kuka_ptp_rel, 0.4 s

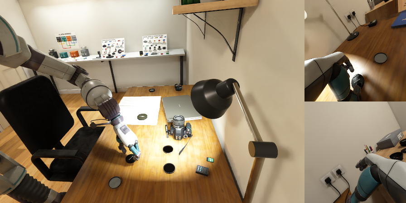R joints -16 15 37 118 50 -18 49, 460 -578 916, 88 32 -35, 39 -90 17, 119, tips 21 -14 152, 30 130 154, 6 130 155. L joints 42 53 -63 122 33 -49 20, 485 106 768, 1 0 -100, -69 72 0, 33, tips 24 -21 137, 24 -94 139, 9 -54 93. Torso joints 522. Base. Camera 571 -462 1348, 7 88 -47, 99 -13 -9

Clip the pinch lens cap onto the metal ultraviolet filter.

L: PTP_REL {A1 -0.43, A2 -0.32, A3 0.24, A4 -0.38, A5 -0.76, A6 -0.04, A7 0.69}
L: GRIP(33.2)
